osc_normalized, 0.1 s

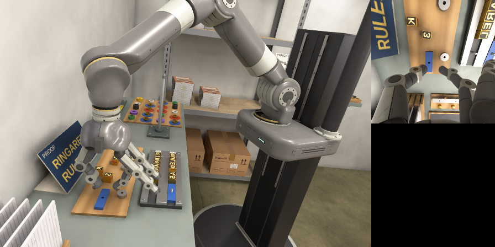R 676 128 69, 0 1 -100, -93 36 1, 27, tips 0 -26 176, 30 122 160, 0 24 178, -30 123 159. Base. Camera 726 636 463, -40 -83 -39, -91 38 13

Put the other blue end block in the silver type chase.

[0.011, 0.002, -0.007, 0.000, 0.000, 0.000, 0.64, 0.000, 0.000, 0.000, 0.000, 0.000, 0.000, 0.000, 0.000, 0.000, 0.000, 0.000, 0.000, 0.000, 0.000, 0.000]
